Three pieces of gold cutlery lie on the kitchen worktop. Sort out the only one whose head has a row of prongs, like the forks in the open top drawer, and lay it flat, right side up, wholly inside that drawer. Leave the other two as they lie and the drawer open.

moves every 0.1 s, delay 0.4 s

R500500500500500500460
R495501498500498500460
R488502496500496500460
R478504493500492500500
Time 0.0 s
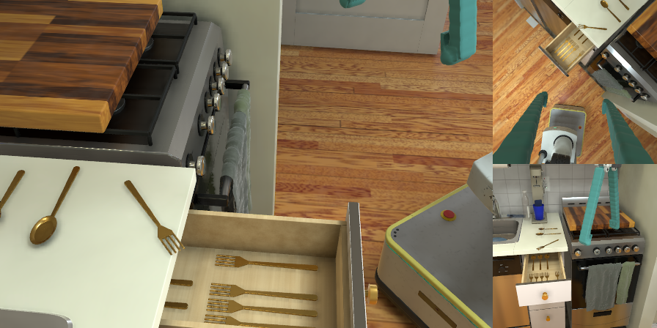C541 R557602443500600500445500584190e669510504

R469505490500489500460
R462508487500486500460
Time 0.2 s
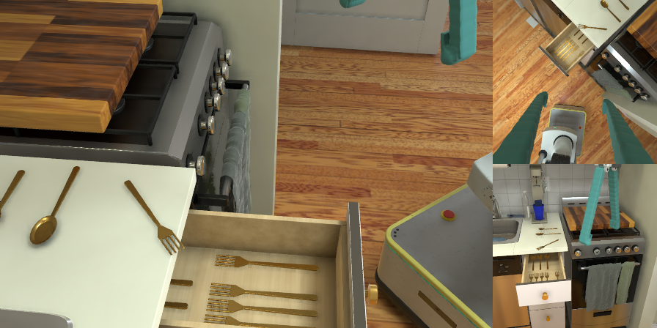C541 R556602443500600500445500583190e669510503

R458509485500483500460
R457509485500481501460
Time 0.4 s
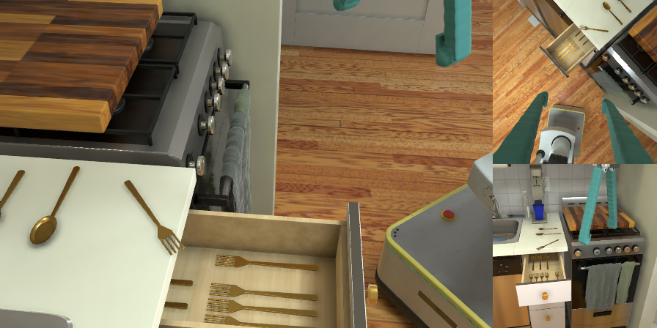C541 R552602441500600500440500580182e665510501

R457509485500481501460
R459509486500481501460
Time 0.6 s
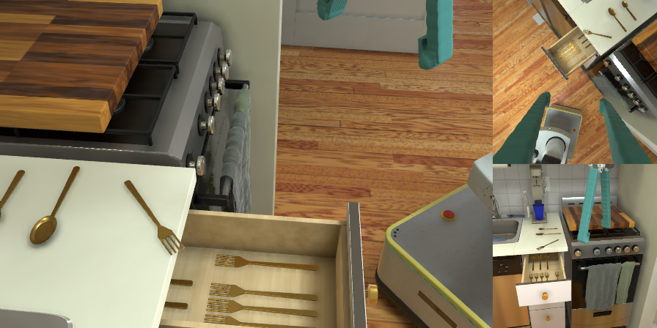C541 R544604439501600500432500574164e657512498

R460510486499481501460
R462509487499482501460
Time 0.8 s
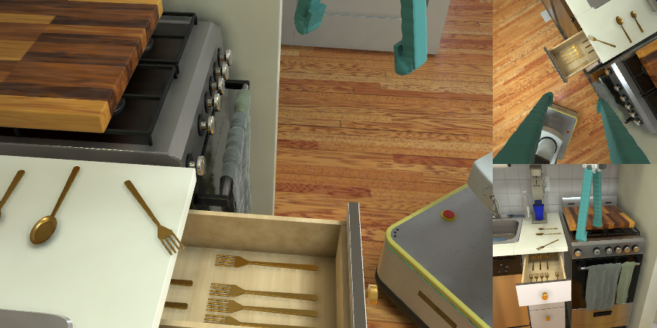C541 R535606435501600500423501563146e648514493

R462509488499482502460
R462510487500481502460
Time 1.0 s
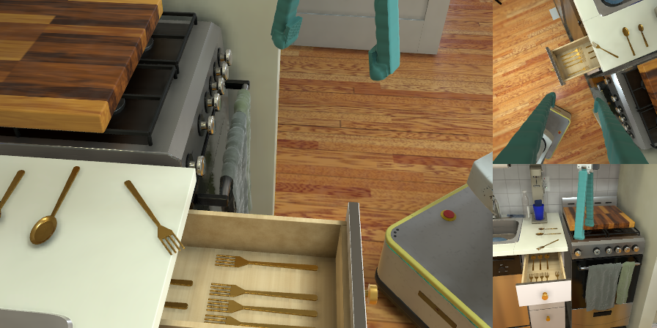C541 R526608432501600501414501552128e639517489

R463510487500481501460
R463511487500481501460
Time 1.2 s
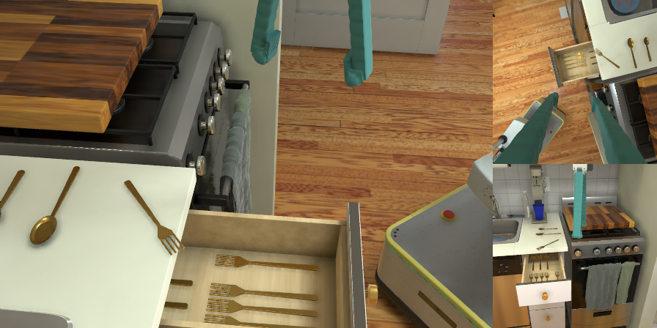C541 R518610429501600500408501540110e631520486

R463511488499481501460
R463512487499482501460
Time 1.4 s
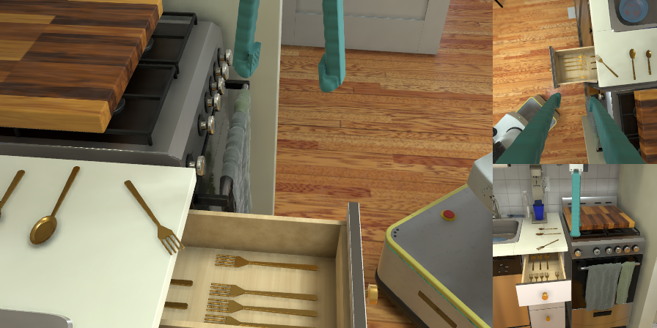C541 R510612427501600500404501526092e624523482

R462514487500482501465
R463514487500481501500
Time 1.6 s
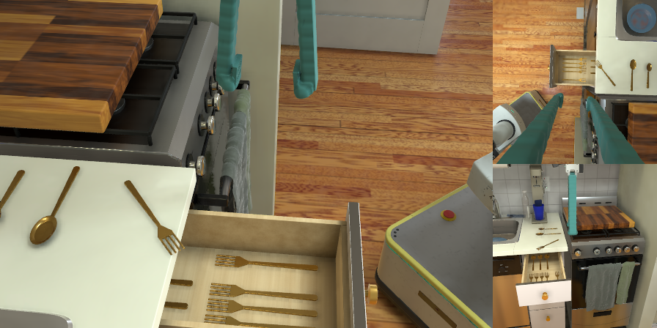C541 R502614424501600501401501512074e616528479

R463515487500481501500
R461518487499481501500
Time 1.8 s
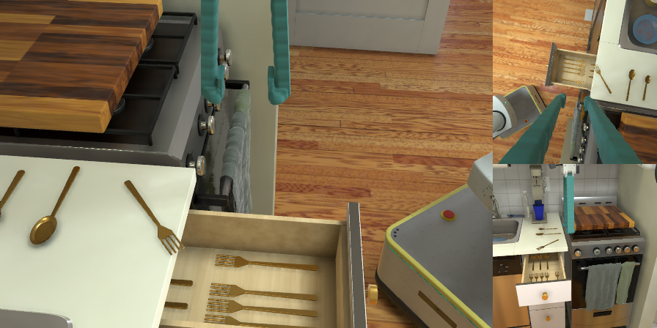C541 R494617421501600500400501499056e608532475

R460520486499481501500
R460523487500482501500
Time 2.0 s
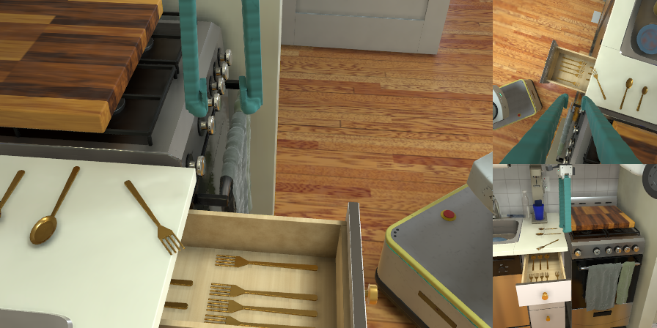C541 R486619418501600500401501485038e600538472

R460527486500482501500
R464531488500485501500
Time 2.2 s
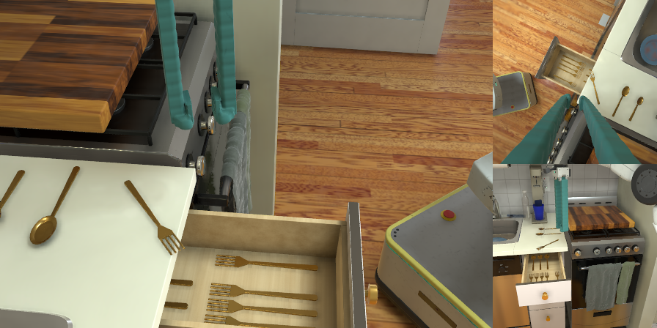C541 R478623415501600500404501471030e591544468

R470533490500490501500
R479529493
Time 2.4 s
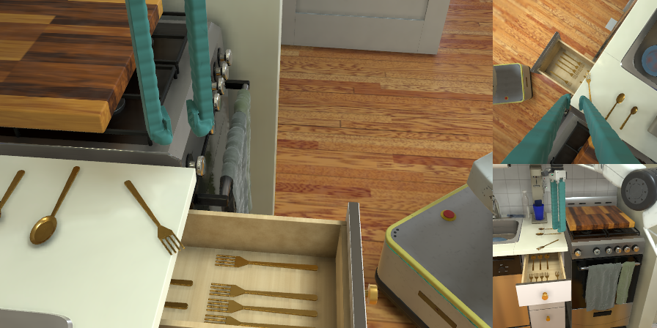C541 R470628412501600500409501458030e582552465

R488525496499499501500
R495517498
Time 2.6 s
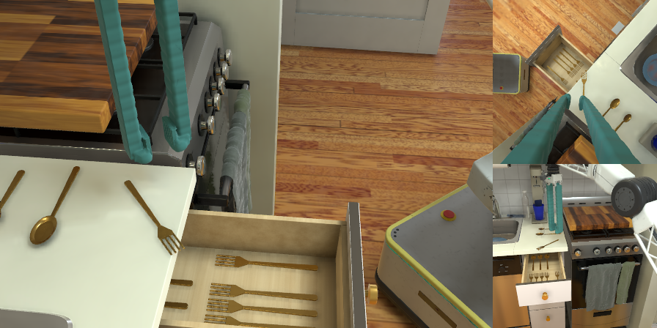C541 R462634409501600501415501447030e574560461

R498511499
R500506500
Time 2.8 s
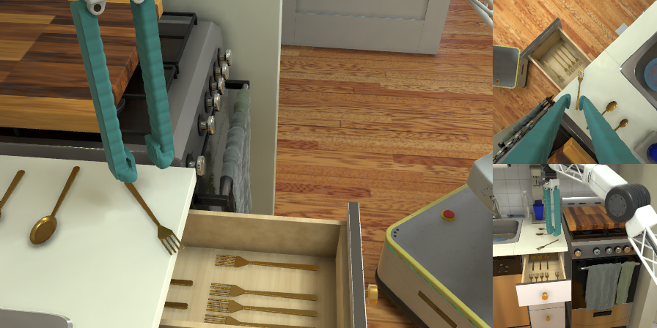C541 R457641407501600501417501444030e570565459

hold
hold
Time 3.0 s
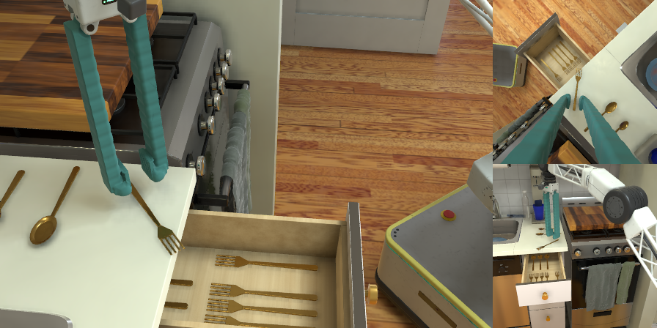C541 R456645407501600500417501444030e570565460

hold
R500500500500500500492
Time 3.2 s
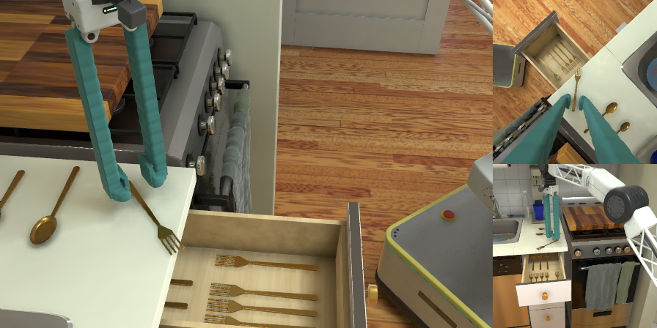C541 R455647407500600500417500444030e570565460

R499502501
R498504502
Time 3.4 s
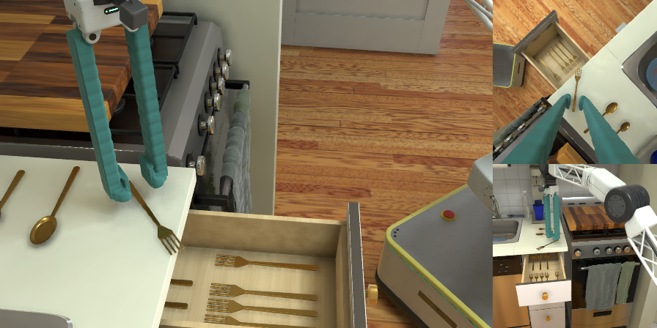C541 R456647407500600500417500444030e571564460

R498504502
R498504502
R499504502
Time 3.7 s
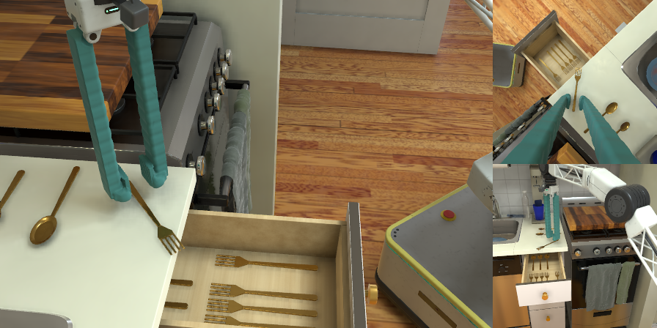C541 R456647407500600500417500444030e571564460

R499505503
R499504502
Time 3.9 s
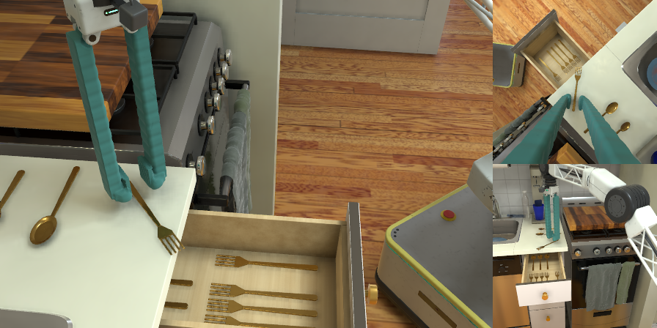C541 R455648408500600500417500444022e570564460

R498505502
R499505501
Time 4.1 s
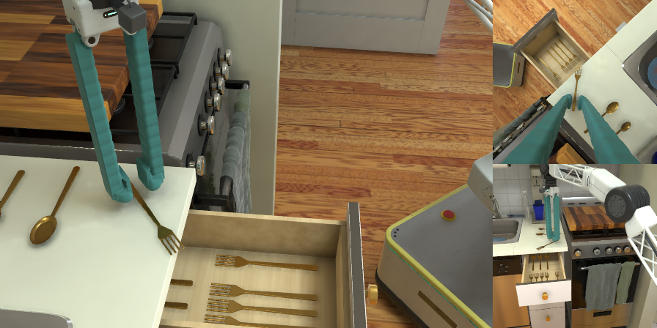C541 R455649408500600500417500444022e570564461

R500506501
R501505500
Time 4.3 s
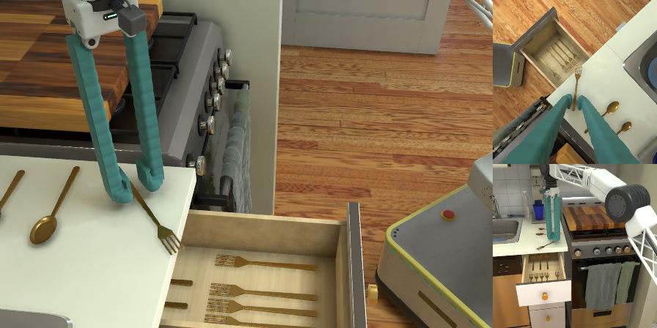C541 R454650409500600500417500444022e570564461

R500505500
R500506499
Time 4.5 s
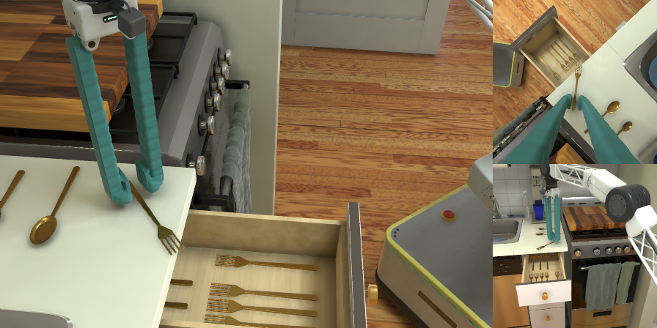C541 R454651409500600500417500444022e570564461

R500506500
R500500500
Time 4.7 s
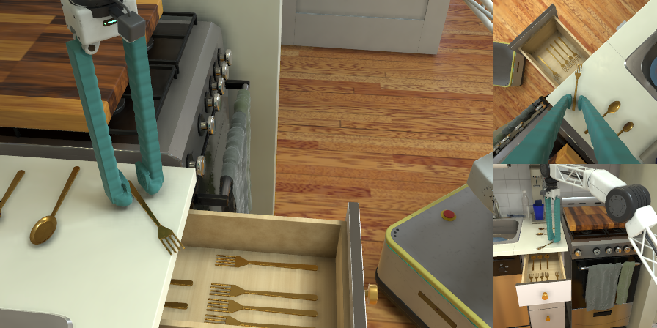C541 R454652409500600500417500444022e570564461

hold
hold
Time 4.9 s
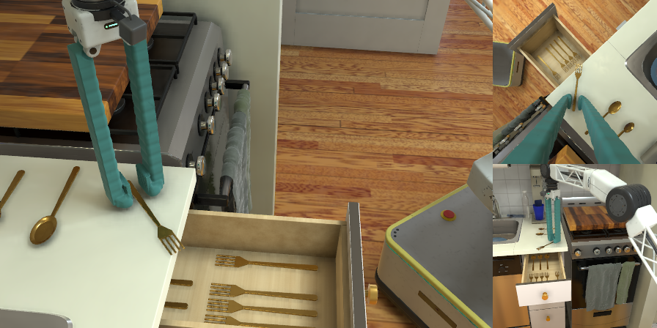C541 R454653409500600500417500444022e571564461

hold
hold
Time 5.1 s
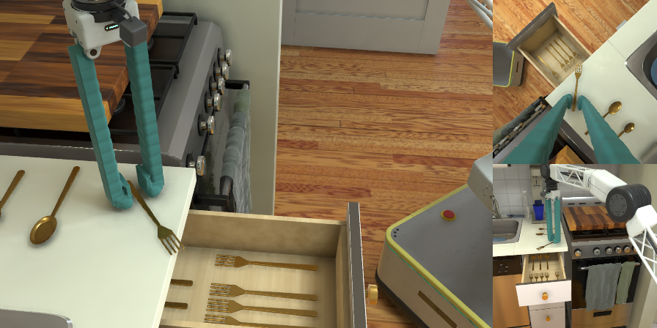C541 R454653409500600500417500444022e571564461

hold
R500500500500500500490
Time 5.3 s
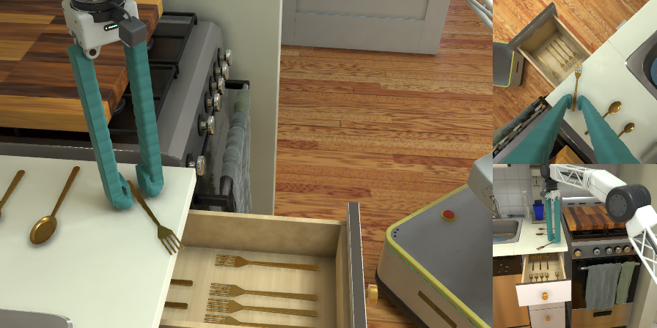C541 R454653409500600500417500444022e571564461

R500501500500500500490
R500501500500500500490
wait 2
R500501500500500500492
R500501500500500500494
R500501500500500500492
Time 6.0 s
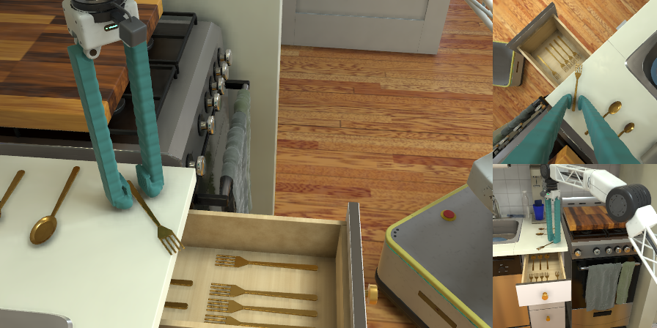C541 R454653409500600500417500444020e570564461

hold
hold
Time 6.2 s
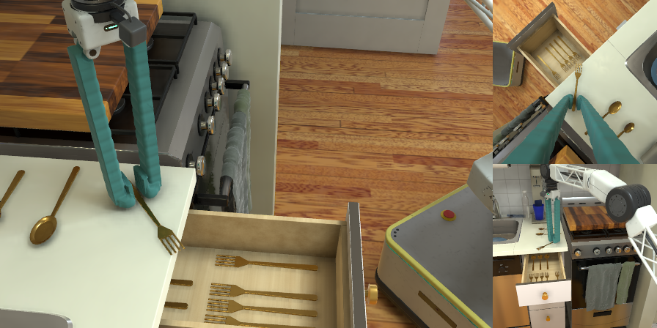C541 R454653409500600500417500444011e570564461

hold
R500500500
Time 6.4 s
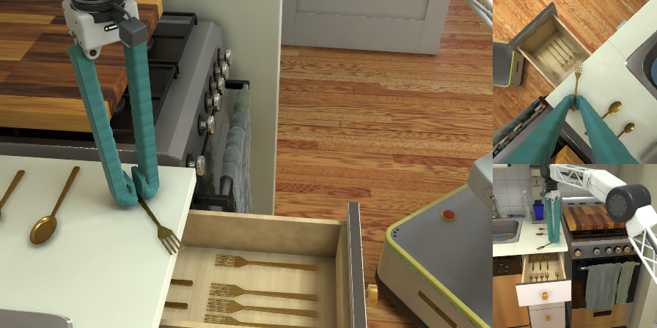C541 R454653409500600500417500444003e570564461

R500495500
R501489500
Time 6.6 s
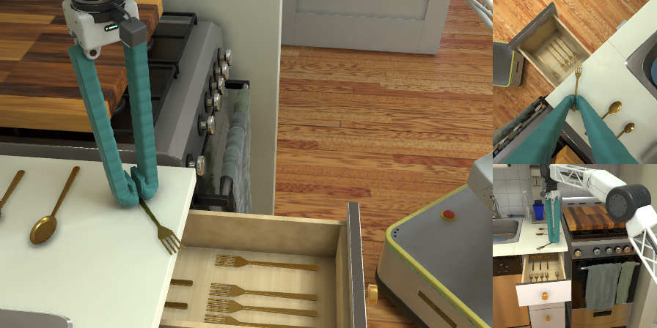C541 R454653409500600500417500444000e570564461

R502483499
R503481499
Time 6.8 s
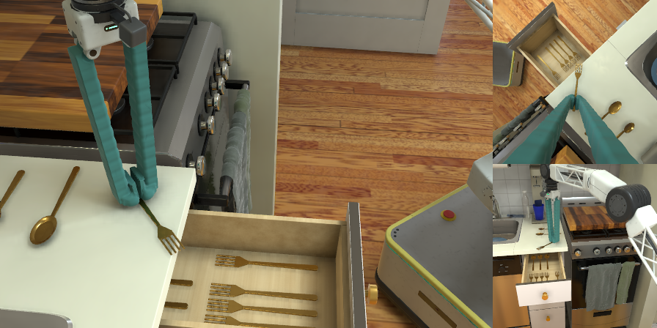C541 R454653409500600500417500444000e570564461

R505484499
R506488498
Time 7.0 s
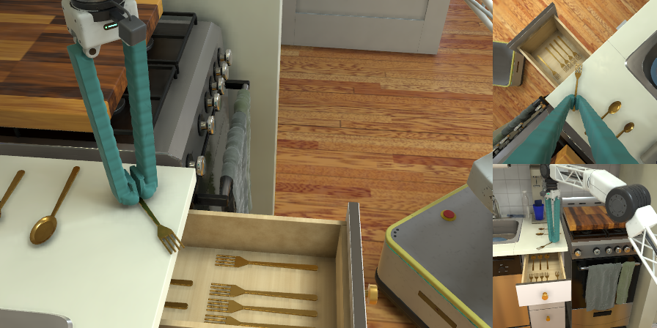C541 R454651409500600500417500444000e570564461

R505493499
hold
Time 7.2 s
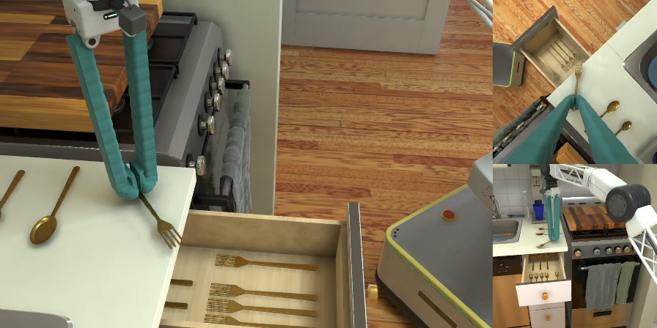C541 R455647409500600500417500444000e571564461

hold
hold
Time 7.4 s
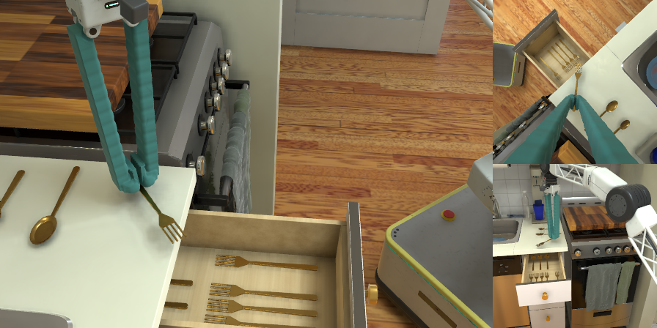C541 R456645408500600500417500444000e571563461

R506500498500504500500
R512500497500509500500
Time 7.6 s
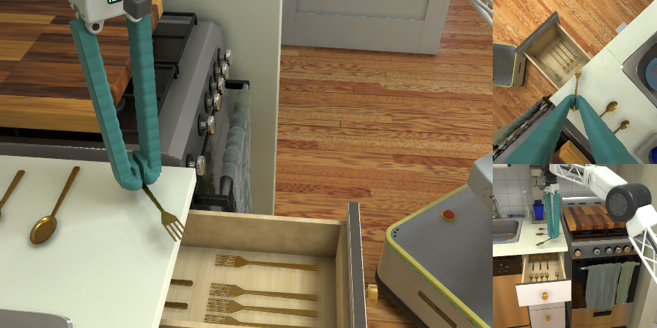C541 R457644408500600500417500444000e572563461

R518498496500513500500
R521498496500517500500
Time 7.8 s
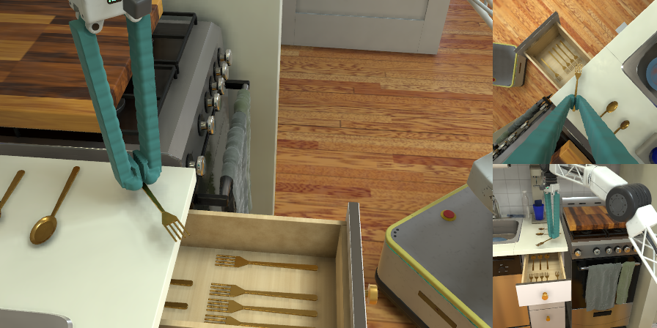C541 R457644408500600500417500444000e571563461

R522499495500519500500
R522499495500519500500
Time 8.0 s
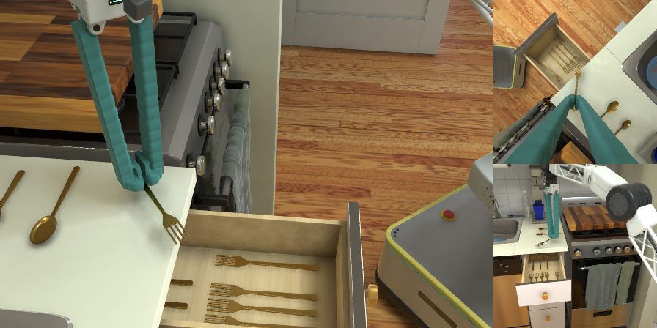C541 R459644408500600500414500449000e574561461

R521499495499518500500
R520498496499518500500
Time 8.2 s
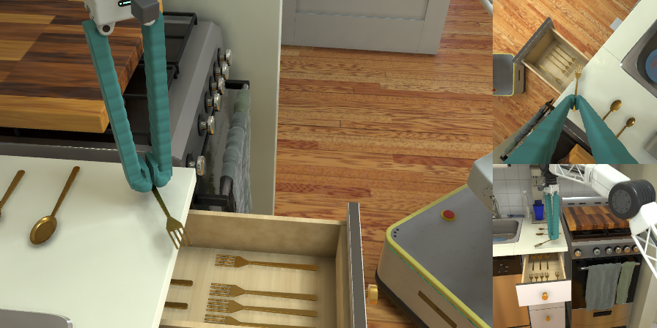C541 R463644407500600500408500460000e578557461

R519499496500519499500
R519499496500519499500
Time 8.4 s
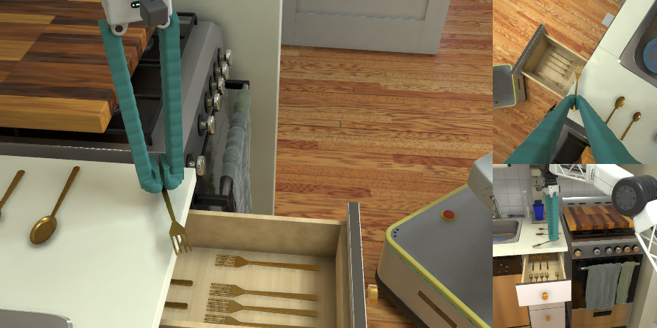C541 R468644406500600501404500474000e583553462

R519500496500518499500
R518499496499518500500
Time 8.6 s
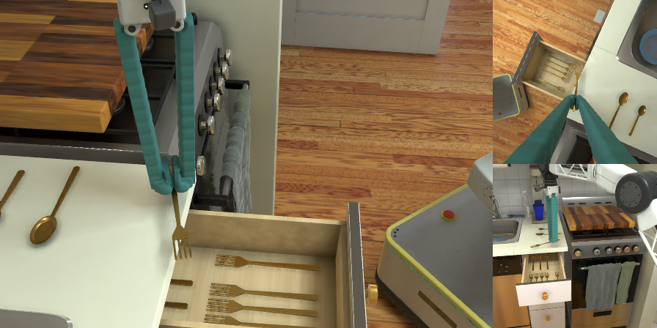C541 R472644405499600500401499487000e587549463

R518500496500519500500
R518500496500519499500
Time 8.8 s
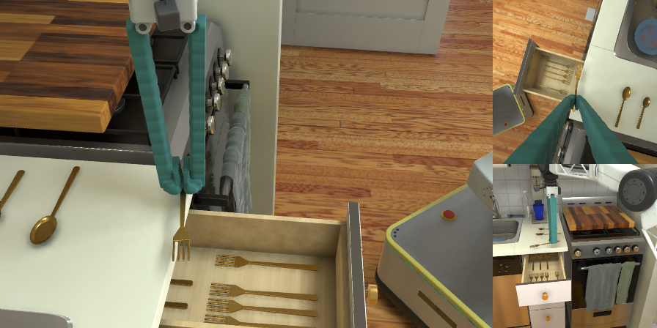C541 R476644404500600500400500501000e590547463

R518500496500518499500
R518500497499518499500
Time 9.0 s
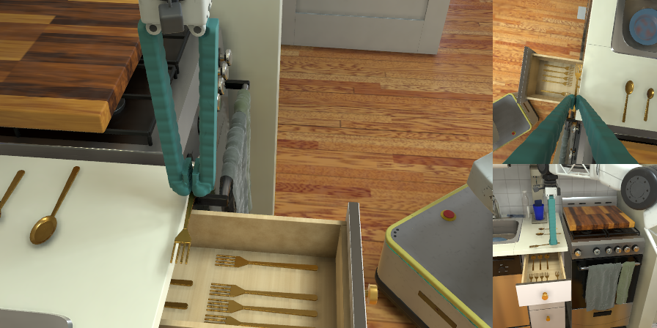C541 R480644403500600500401499515000e594544464

R518500496499518500500
R517500496500519500500
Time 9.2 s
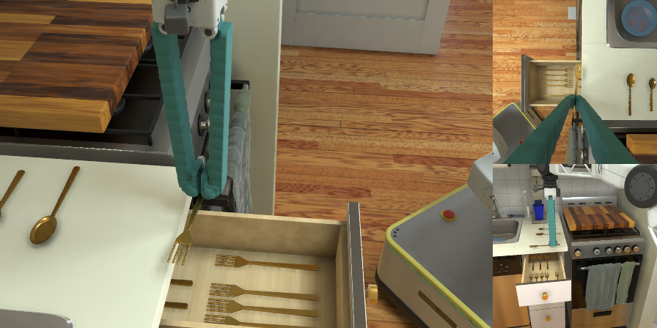C541 R484644402500600500404499529000e597542464

R518500496500519500500
R517502496500518499500
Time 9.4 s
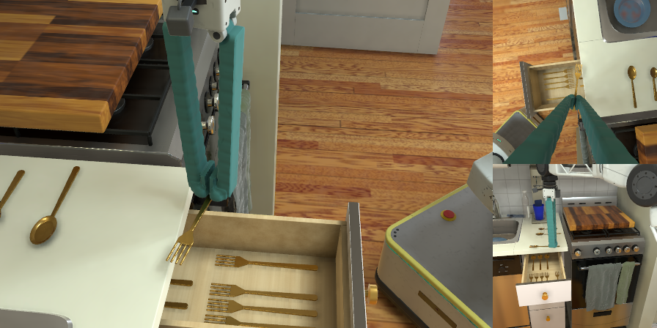C541 R488644402500600500409500541000e600540464

R517501497500518499500
R517501496500519499500
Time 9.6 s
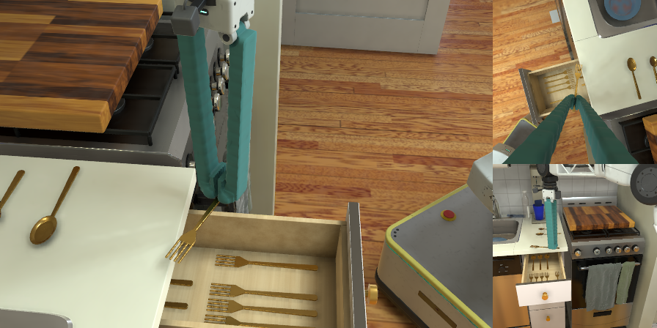C541 R491644401499600500416499553000e603538465

R518502496499519500500
R518504496499518500500
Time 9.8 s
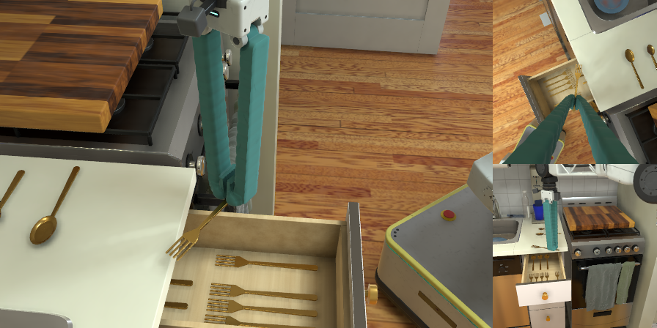C541 R495645400500600500424499564000e606536465

R518504497500518500500
R518505497500519499500
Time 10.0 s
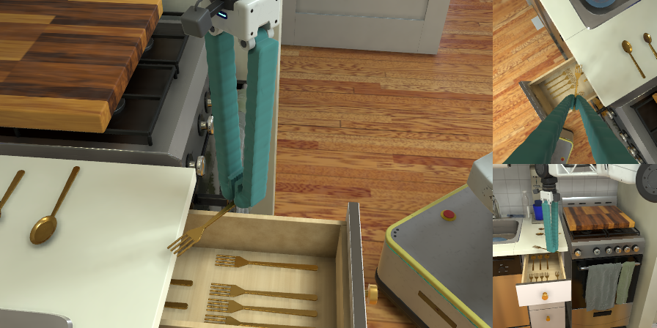C541 R499645399500600501433500575000e609535466

R517507496500519499500
R516509496499518500500
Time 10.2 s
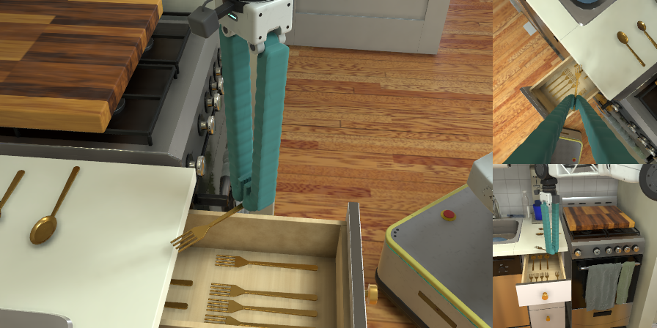C541 R503646399500600500444500583000e612533466

R516511496500518500500
R515513497500518500500
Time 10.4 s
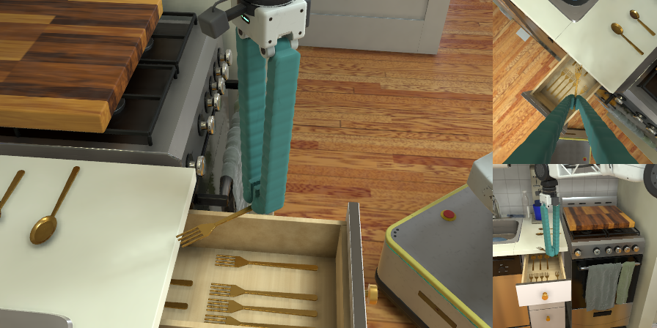C541 R506647398500600500456499590000e615531467

R512518498500519499500
R510520498499519499500
